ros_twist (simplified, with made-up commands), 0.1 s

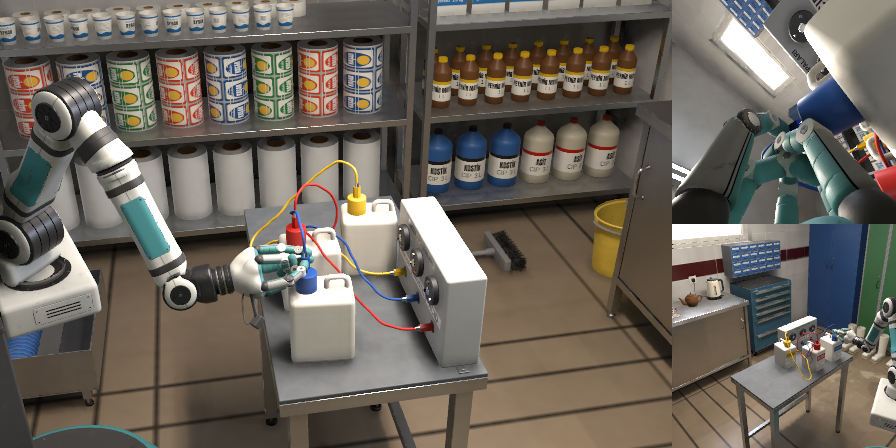R 520 -398 229, 94 -31 12, 29 95 13, 13, tips 0 -5 138, -15 4 116, 10 17 154, -4 19 153, 21 8 90. Base. Camera -87 -1579 1071, 43 75 -49, 86 -50 -1

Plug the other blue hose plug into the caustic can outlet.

twist: {linear: {x: -0.002, y: 0.002, z: -0.019}, angular: {x: 0.00, y: 0.00, z: 0.00}}
gripper: {position: 0.000}
thumb: {thumb_x: 0.000, thumb_y: 0.000, thumb_z: 0.000}
index: {index_x: 0.000, index_y: 0.000, index_z: 0.000}
middle: {middle_x: 0.000, middle_y: 0.000, middle_z: 0.000}
ring: {ring_x: 0.000, ring_y: 0.000, ring_z: 0.000}
little: {little_x: 0.000, little_y: 0.000, little_z: 0.000}
cmd_vel: {linear: {x: 0.000, y: 0.000}, angular: {z: 0.00}}
